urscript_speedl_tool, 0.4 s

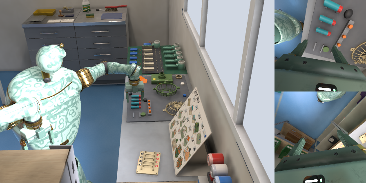R -438 836 983, 0 100 0, 63 0 78, 110. L -49 1018 1642, 0 100 0, 99 0 11, 83. Base. Camera 1113, -2 50 86, 100 3 0

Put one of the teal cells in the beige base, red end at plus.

speedl(in_tool([0.000, 0.000, 0.000, 0.00, 0.00, 0.00]), a=5) # right
rq_move(0) # right
speedl(in_tool([0.063, 0.005, 0.088, 0.00, 0.00, 0.21]), a=5) # left
rq_move(63) # left
set_base([0.000, 0.000, 0.000])
